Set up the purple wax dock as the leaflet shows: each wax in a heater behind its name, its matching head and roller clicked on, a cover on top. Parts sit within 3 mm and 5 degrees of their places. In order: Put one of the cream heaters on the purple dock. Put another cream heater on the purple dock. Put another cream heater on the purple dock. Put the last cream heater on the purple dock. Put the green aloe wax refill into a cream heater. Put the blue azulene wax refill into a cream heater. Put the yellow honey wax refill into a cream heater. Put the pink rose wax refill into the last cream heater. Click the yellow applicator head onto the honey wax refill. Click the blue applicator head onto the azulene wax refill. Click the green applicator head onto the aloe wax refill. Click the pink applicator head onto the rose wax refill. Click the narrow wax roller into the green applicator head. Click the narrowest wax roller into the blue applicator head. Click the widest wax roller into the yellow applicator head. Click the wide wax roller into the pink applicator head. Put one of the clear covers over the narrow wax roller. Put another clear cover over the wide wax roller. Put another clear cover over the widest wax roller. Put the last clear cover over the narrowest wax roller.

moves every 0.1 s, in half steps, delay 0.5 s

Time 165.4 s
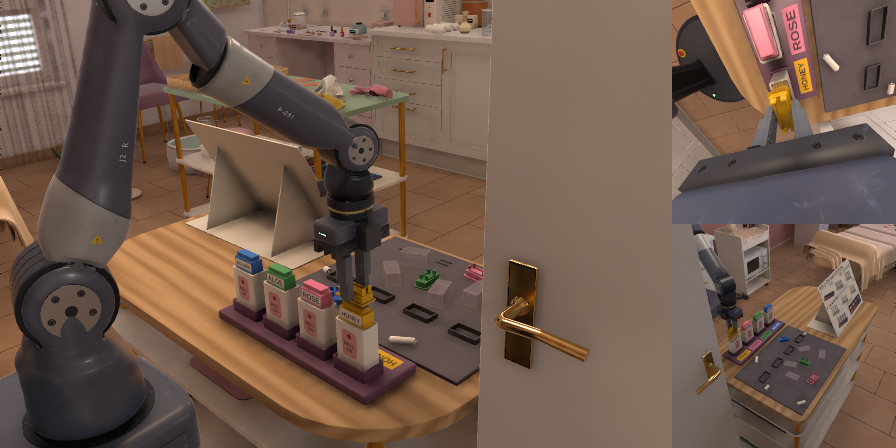C521 R501621481500600500574500567023e446505451

R498528498
R500530498
hold
R498524498
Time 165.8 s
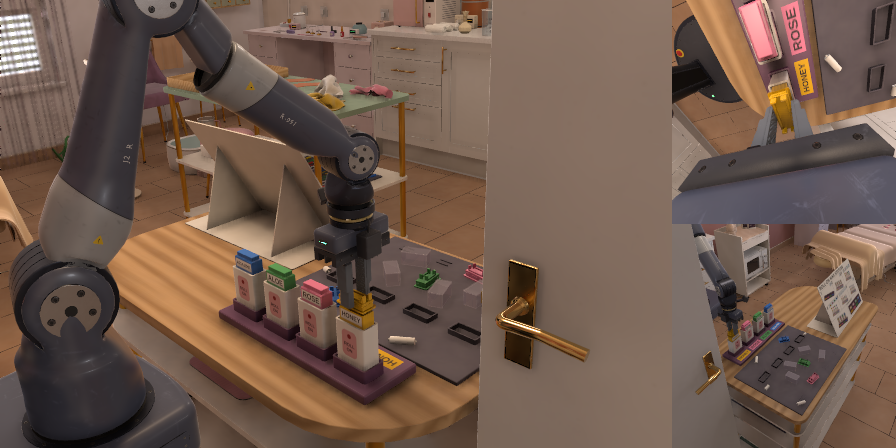C521 R501624481501600501574499567023e447506452

R498514498
R498504498
R498500498
hold
